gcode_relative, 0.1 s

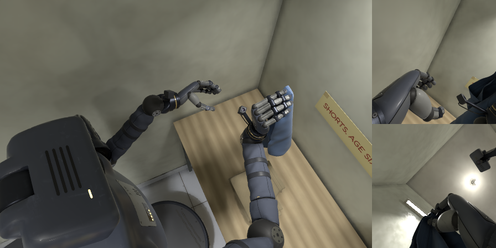R 595 5 1330, 70 -22 68, -65 20 73, 0, tips 16 38 126, 22 54 127, 3 50 127, -12 47 122, -28 49 109. L 510 199 1158, 59 -68 -43, -79 -61 -13, 58, tips 15 -10 124, 21 -83 126, 4 -83 125, -12 -83 122, -28 -85 109. Base. Camera 204 -183 1916, 19 42 -89, 82 -56 -9

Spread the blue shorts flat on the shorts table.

T2 G91 G1 X-12.2 Y2.3 Z-12.9 A-2.5 B0.5 C-0.2 S58.3
